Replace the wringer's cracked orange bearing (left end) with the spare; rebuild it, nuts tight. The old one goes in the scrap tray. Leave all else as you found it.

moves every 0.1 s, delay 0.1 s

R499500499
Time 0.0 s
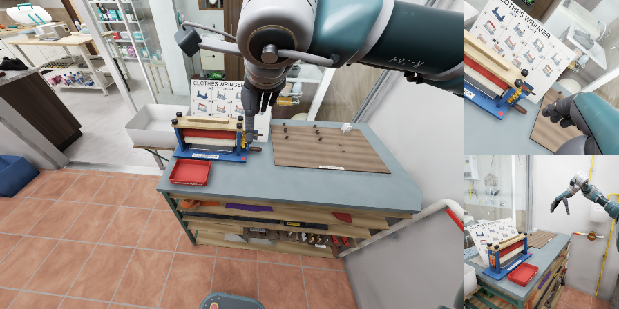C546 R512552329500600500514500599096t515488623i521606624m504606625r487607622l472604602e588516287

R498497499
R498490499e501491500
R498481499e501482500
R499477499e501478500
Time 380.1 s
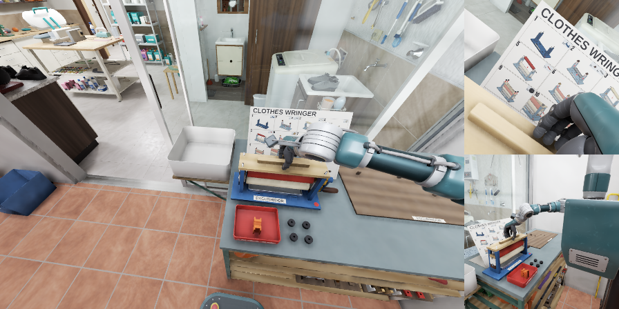C546 R546606346497600505509495599036t515519624i521570626m504571625r488570622l472572609e613551271

R498496499t500499500r500501500
R498490499t499500500
R498479499t500503500
R499469499t500505500
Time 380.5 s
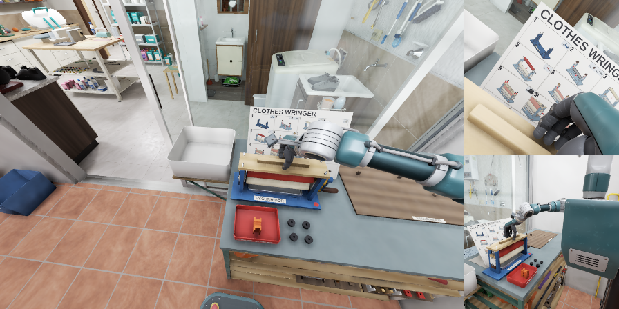C546 R546603346497600505509495599037t514518624i521570625m504571625r488571622l473573609e613550271

R499468499
R499474499
R499484499
hold
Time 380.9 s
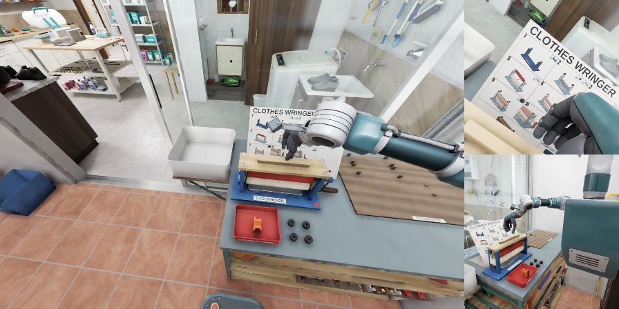C546 R546592346497600505509495599032t515523624i521570625m504571625r488571622l473573609e613546271

hold
hold
Rt500499501i500502501
Rt500492501i500511502m500506501r500494497l500499500
Rt500480502i501523502m500517502r501478485l503486495
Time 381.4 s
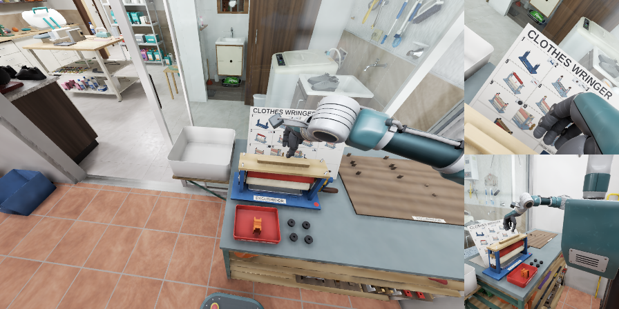C546 R546591346497600505509495599034t515522625i521571626m504571625r488571622l473573609e613546270

Rt500470499i502530499m501529501r502468463l506470481
Rt500472497m502529499r502476454l506469463
Ri502514497m502520498r501491461l502481459
Ri501506498r500499483l501494472
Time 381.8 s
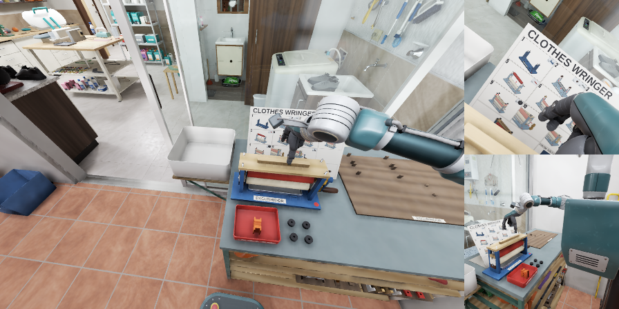C546 R546591346497600505509495599094t515492624i523602626m506601626r490539580l478540582e613546270

Rr500500496l500500486
Rr500500498l501500495
Rr501500498l500501497
Rt500508502i500499500m500497500r500501497l501500498
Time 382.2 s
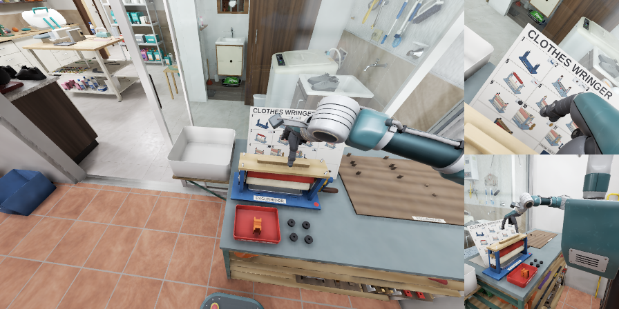C546 R546591346497600505509495599096t515488623i524603625m506606625r490539568l479539561e613546270

R500500493500497500500t500514502i500493500m500492500r500501498
R501500484500493500500t500517501i500490500m500488500
R504501471500487500500t500513500m500488500e516503470
R507503459499481499500t500511500i500491499m500488500e520504458
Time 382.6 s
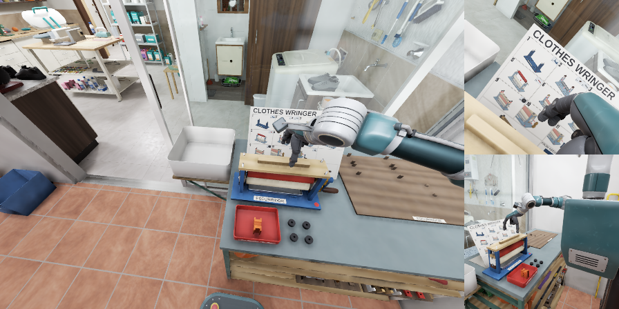C546 R547591340497600505499495600075t515504624i524593626m506595625r490540566l479539559e617547264

R509507450499476499500t500512500i500489500m500488500e522508446
R509511446499473499500t500515500i500488500m500488500e520512440
R508521449499471499500t500511500i500488500m500488500e515514441
R507532455499470499500t500503500i500489500m500489500
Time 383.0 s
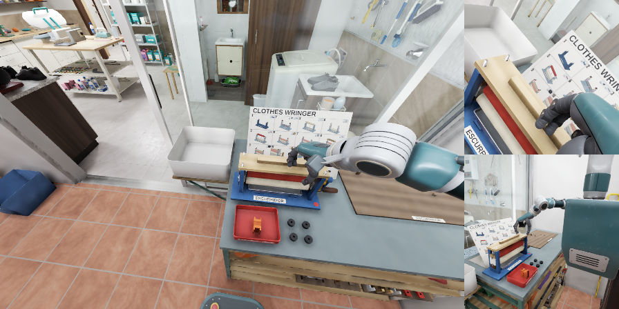C546 R551597319497600502463497593046t515519624i524580625m506580625r490540566l479539559e624551242

R506543464499470499500t500502500i500495500m500495500
R504549471499471499500t500498500i500499500
R504553475500472499500t500504499i500499499m500499499r500500499
R503553476500473499500t500501500i500498500m500498500
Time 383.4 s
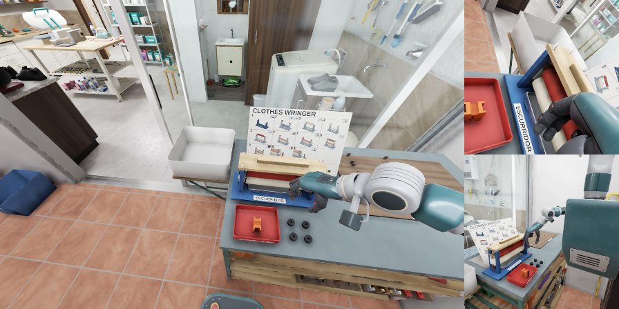C546 R553616306498600500428499570040t515520624i524574625m506575625r490540566l479539559e626556230

R503550479500475499500t500503500m500498500
R502546482500477499500t501509499i500495500m500496500r500500498l500501498
R500536489501482499500t500501500i500499500m500499500r500500501l500501500
R499524495501488499500t500498500r500500501l500500501
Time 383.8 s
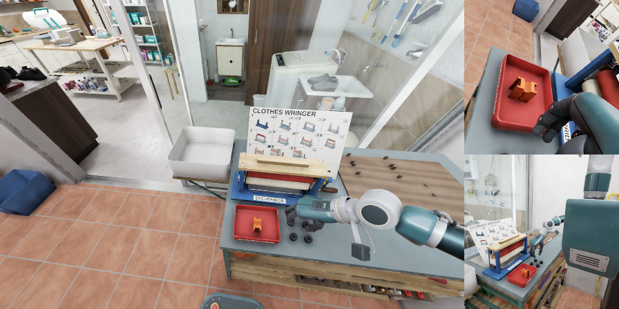C546 R555635299499600500410499544030t515526624i524570625m506571625r490540565l479539558e625559232

R499511498500494499500i500502500r500500501
hold
hold
hold
R498507497501500500500
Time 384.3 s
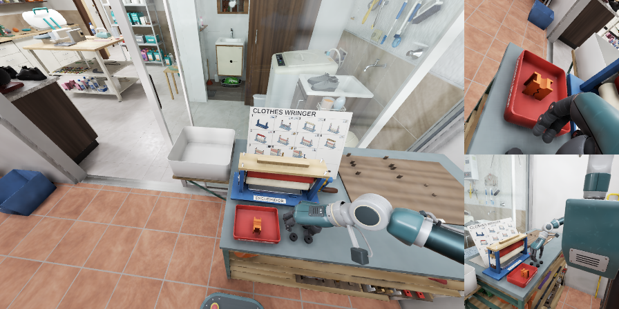C546 R555638299500600499408500539036t515521624i524572625m506572625r490540566l479539560e625560234

R498514496
R498523495e500501506
R498527496e499505508
R498524498e499506508
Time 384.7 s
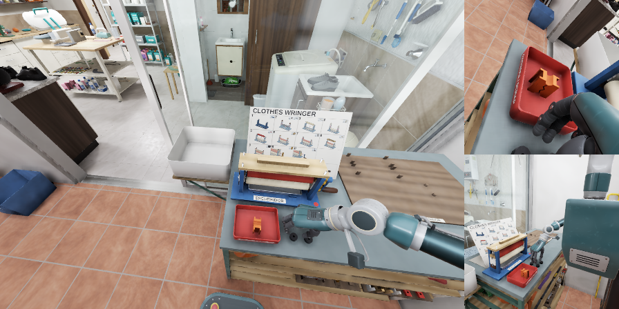C546 R555645297500600500408500539036t515521624i524572625m506572625r490540566l479539560e625561236

R498516498e499505505
R499507499e500500502
hold
hold
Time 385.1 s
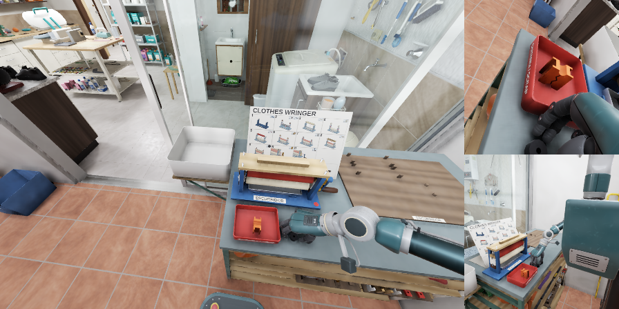C546 R555651297500600500408500539036t515521624i524572625m506572625r490540566l479539560e625562238

hold
Rt500505500i500496500m500496500
hold
Rt500505500i500496500m500496500
Rt500504500i500496500m500496500
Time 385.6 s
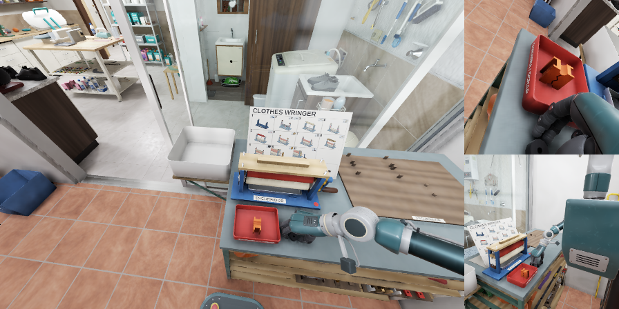C546 R555651297500600500408500539029t515525624i524569625m506569625r490540566l479539560e625562238

Rt500503500i500496500m500496500
Rt500503500i500496500m500496500
Rt500504500i500496500m500496500
Rt500499500i500495500m500495500
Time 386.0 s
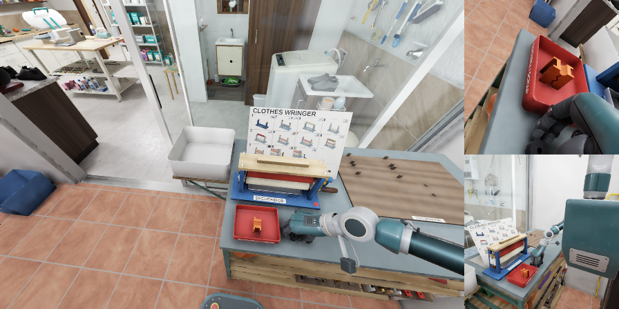C546 R555651297500600500408500539021t515528624i524565625m506565625r490540566l479539560e625562238

Rt499500500i500499500m500499500
Rt500505498i500499499m500499499r500500499l500500499
Rt501513497i499498499m500498498r500500497l501500497
Rt502515496i499496499m500495498
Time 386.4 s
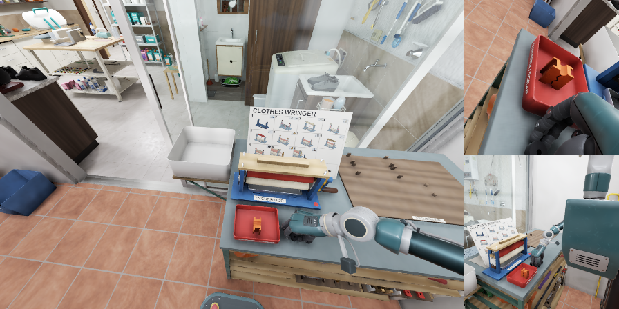C546 R555651297500600500408500539020t515528624i524563625m506564625r490540566l478539559e625562238

R498496499t501512497i499494499r500500497
R498489499i499493498m500493498r500500497l501501497
R498477499
R499466499501499500500r500500497
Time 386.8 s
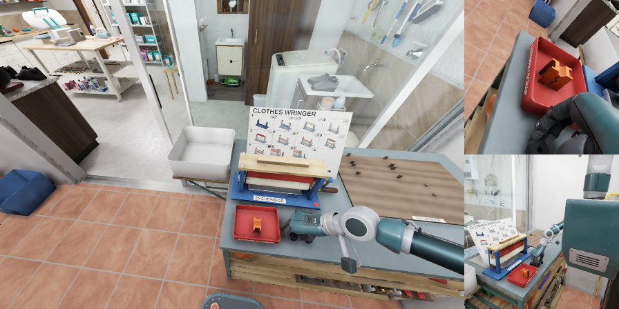C546 R555648297500600500408500539018t515531624i524563625m507564625r490540562l479539556e625561236

R498459501500494499500r500500497l500500498
R495459503500485499500
R491459510500475499500r500501497l500500498
R486458517500469500500
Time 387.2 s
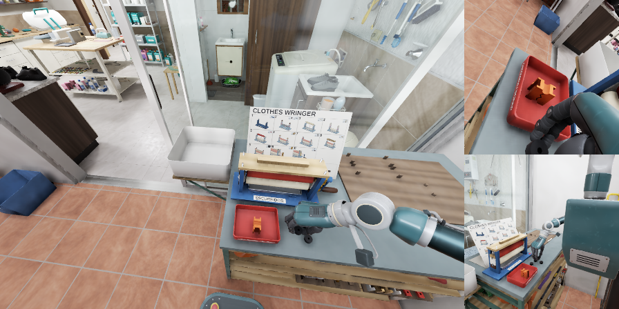C546 R554632298500600501403500525018t515530624i524563625m507563625r490540559l479540553e625558236

R482455522499465500500e492491550
R480453523499464500500r500501499l500501499e487488556
R480453524500463499500e481486558
R480455523500463499500e476486558
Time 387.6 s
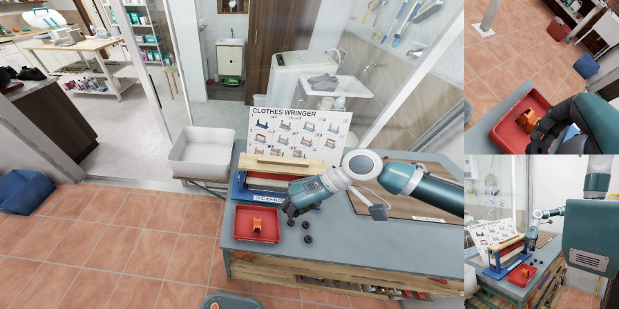C546 R547613307500600501403500476018t515530624i524563625m507563625r490541557l479540552e620554258

R478458526500463500500r499501499l500501499e469486560
R476463530500462500500e461484561
R473472536500461499500
R470482540500461499500
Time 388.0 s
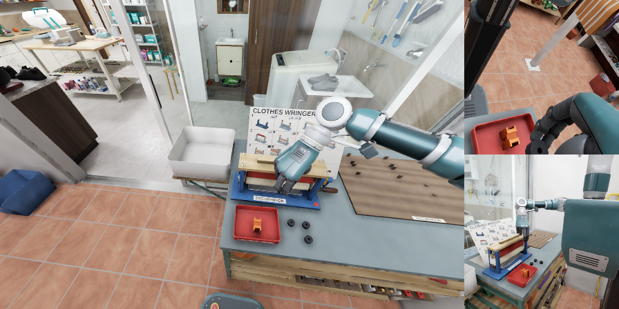C546 R539596319500600501429500429018t515530624i524563625m507563625r490542556l478542551e604547283

R467490542500462499500
R467497542501463499500e431493549
R467500542501464499500e426484540
R467502542501464499500e420480532
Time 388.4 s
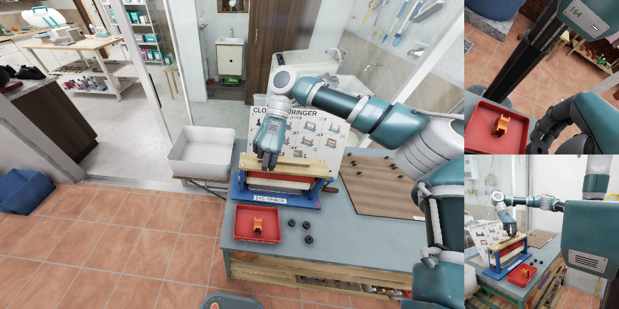C546 R526592336499600500476500403018t515530624i524563625m507563625r490542556l478542551e576543303

R469502539501466499500e416476523
R473503535501470499500e416474512
R481502528502477499500e427479504
R488502519503483499500e447489500
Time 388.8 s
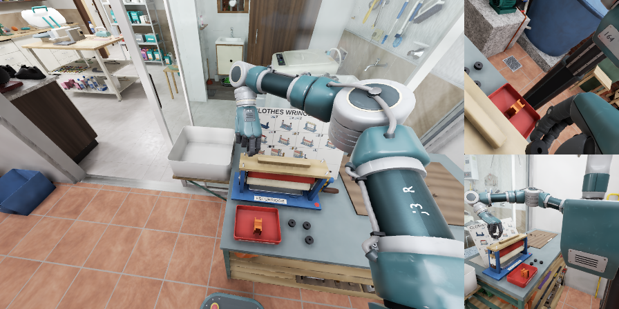C546 R515593352500600499521499402018t515530624i524563625m507563625r490542556l478542551e544534309

R495502510502490499500e469497498
R499502503
R501501500501499500500
hold
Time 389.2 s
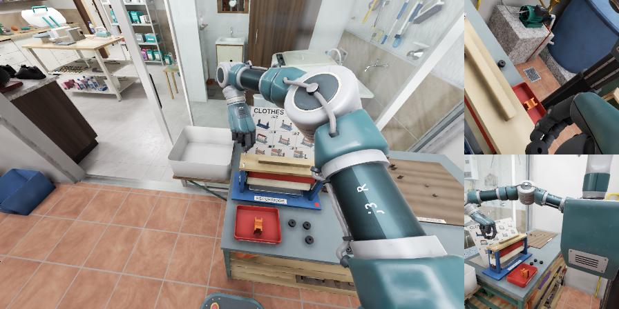C546 R512594356500600500533500406018t515530624i524563625m507563625r490542556l478542551e537533308

hold
R501508501
R503515503
R503517502e502519504
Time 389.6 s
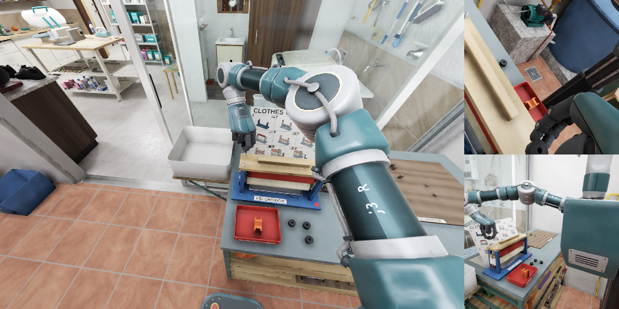C546 R513596357500600501533501406018t515530624i524563625m507563625r490542556l478542551e537535309

R501512500e503515503
R500507497e503510502
R499504496e501507502
R498503496e501508502
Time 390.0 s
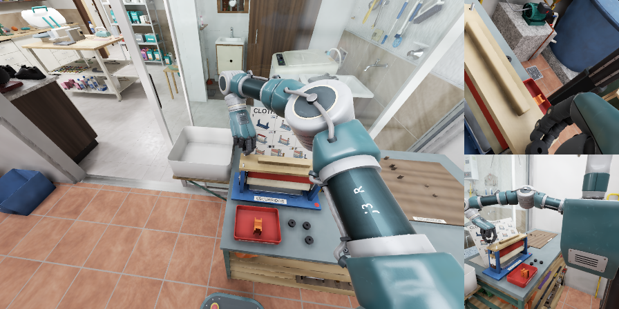C546 R514600357500600501533501406018t515530624i524563625m507563625r490542556l478542551e539539310

R498503497e501507501
R499503498e499507502
R499504499
R499504499
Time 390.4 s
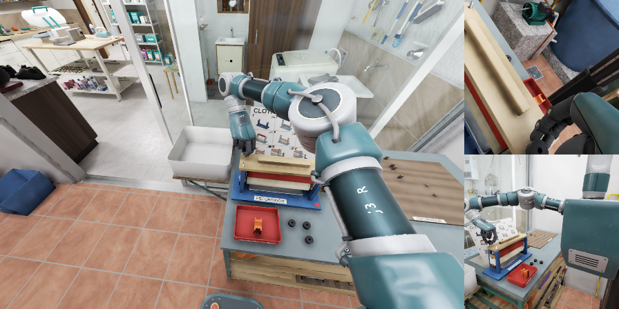C546 R513601357500600501533501406018t515530624i524562625m507563625r490542556l478542551e539540310

hold
hold
R499500499
R499495499e495495499
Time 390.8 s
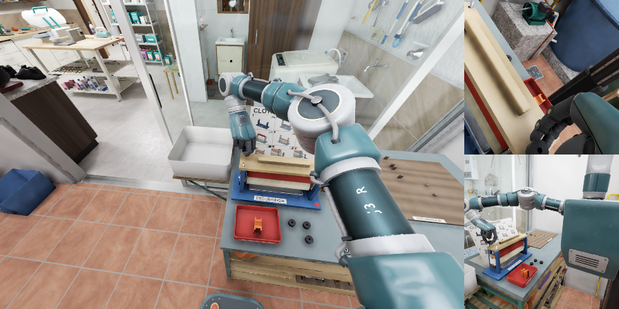C546 R513601357500600501533501406018t515530624i524562625m507563625r490542556l478542551e539540310

R499489499e493490498
R499484498e492487498
R499485497e492489498
R499488498e492492498
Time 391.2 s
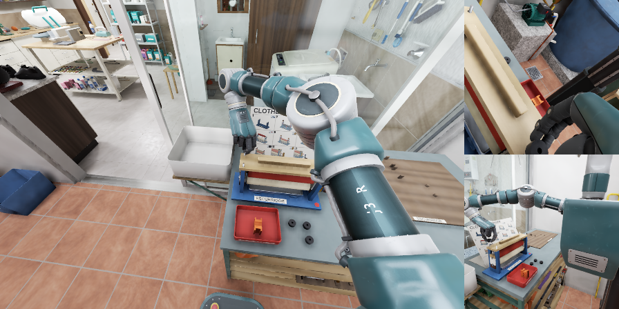C546 R513597357500600501533501406018t515530624i524562625m507563625r490542556l478542551e537535309

R499493498
hold
Rt502512497i499495499m499494497r500501499
hold
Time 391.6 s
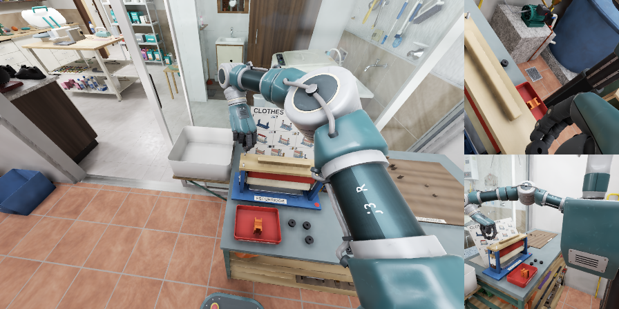C546 R513594357500600501533501406018t515530624i524562625m507563625r490542556l478542551e537533308

hold
hold
hold
R500500498
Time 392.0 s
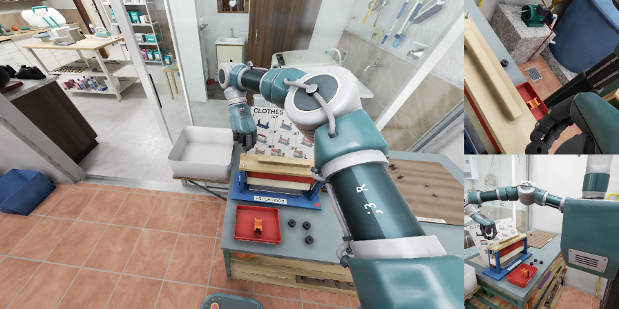C546 R513594357500600501533501406018t516530624i524563625m506563625r490543556l478542551e537533308

hold
hold
R500499498
hold
R499503499t500511497i499494498
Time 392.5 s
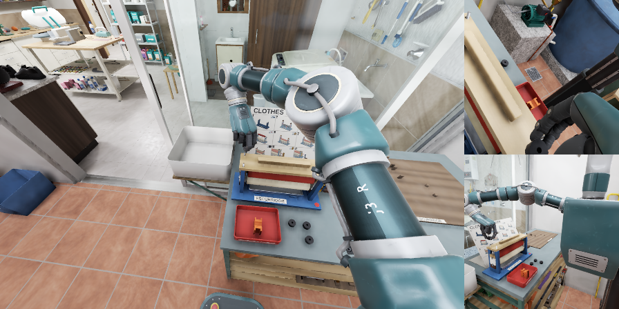C546 R514594357500600501533501406018t516530624i524563625m506563625r490543556l478542551e537533308

R499509500e499513503
R499512500e500516504
R500512499e502514503
R499508498e501511502
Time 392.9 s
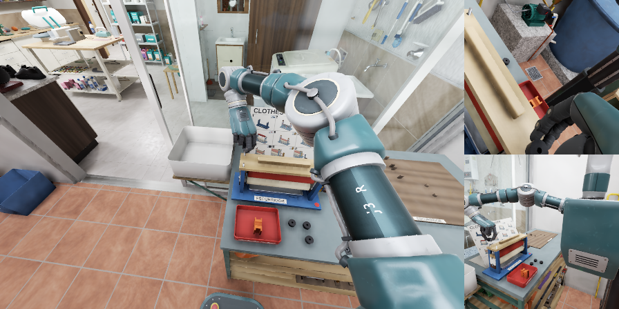C546 R514598357500600501533501406018t516530624i524563625m506563625r490543556l478542551e538537309

R499505497e501509502
R498503496e501507502
R498504496e501507502
R499504497e501506501
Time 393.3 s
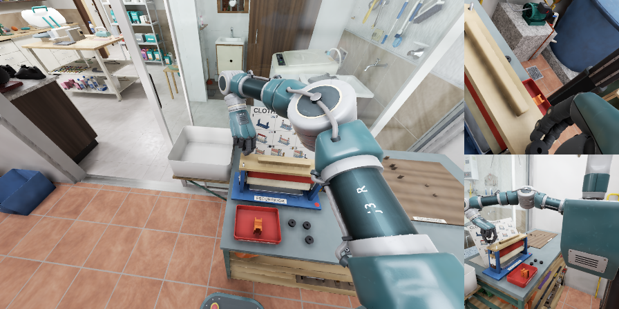C546 R513600357500600501533501406018t515530624i524563625m506563625r490543556l478542551e540539310

R500503499e499507501
R500502499
hold
hold
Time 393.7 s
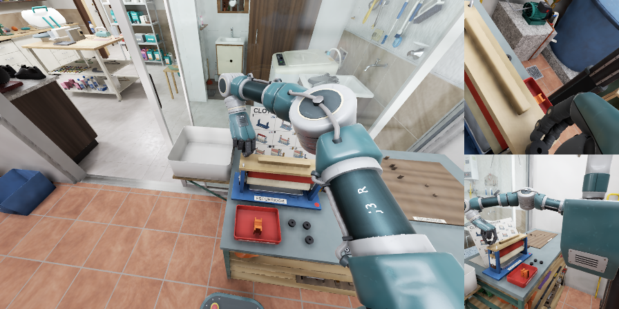C546 R513602357500600501533501406018t515530624i524563625m506563624r490543556l478542551e540540310

hold
R499502499500501500500t500512497i499494498
R499504499500502500500
R499505498500505500500
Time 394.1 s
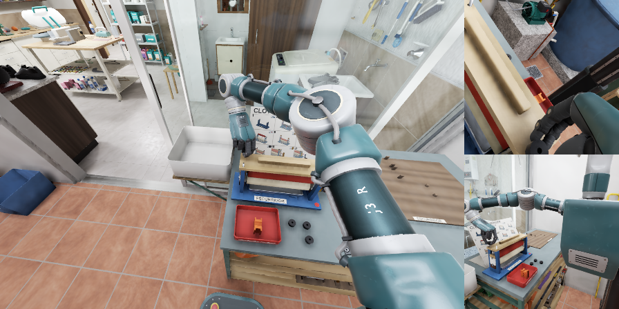C546 R513603357500600501532501405018t515530624i524562625m506563624r490543556l478542551e540541310

R500504498500510500500t500513496e503511502
R500502498500518500500e508514502
R500500499500528500500e515519502
R500499498500541500500
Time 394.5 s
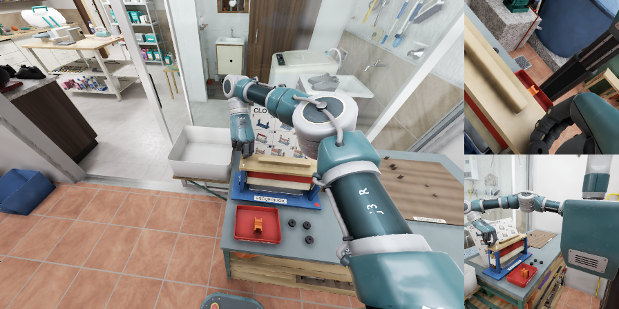C546 R513604357500600501508501400018t513530624i524562625m506563625r490543556l478542551e544546311

R500499498500550501500
R500499499500555501500
R500498499500556501500t503512497
R499498499500557501500
